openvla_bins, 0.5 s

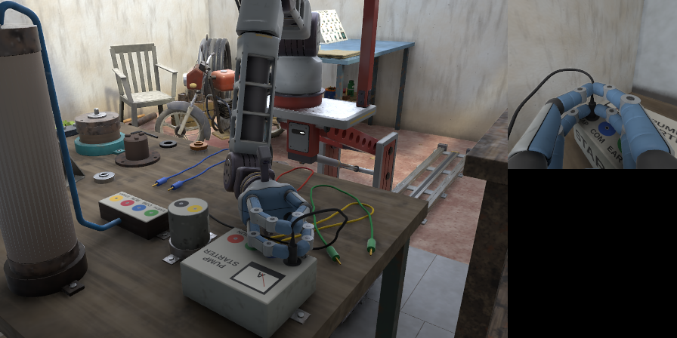R 49 92 586, 25 33 -91, -97 10 -23, 0, tips 18 -3 147, 18 6 147, -18 10 145, -18 -11 145. Camera 395, -1 -93 -38

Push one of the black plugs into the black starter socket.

128 131 129 128 128 128 1 128 123 132 128 133 134 128 133 133 128 124 133
